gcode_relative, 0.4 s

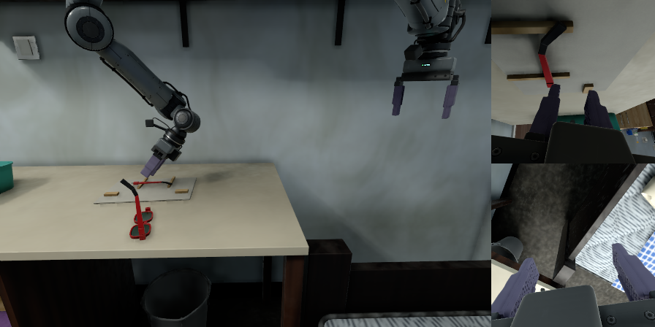R 567 -227 261, 0 0 -100, 0 -100 0, 94. L 129 396 66, -55 33 -76, -69 -70 20, 33. Base. Camera -181 -375 323, 67 69 -29, 71 -70 -1

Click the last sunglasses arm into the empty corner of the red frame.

T2 G91 G1 X13.1 Y24.9 Z1.0 A11.1 B-2.9 C3.9 S32.9
